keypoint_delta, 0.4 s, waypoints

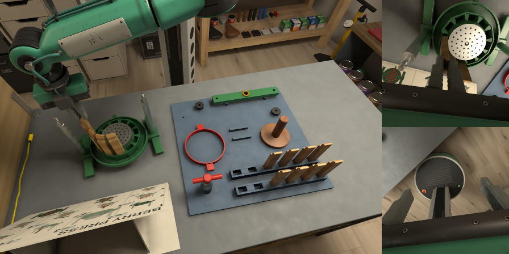R -378 354 667, 0 100 0, -95 0 30, 110. L -314 474 367, 0 100 0, 94 0 35, 8. Base. Camera 684, -1 83 56, 100 2 0

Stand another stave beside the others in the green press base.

R500500500500500501500500501 L500536501493499496508499501 B500500500
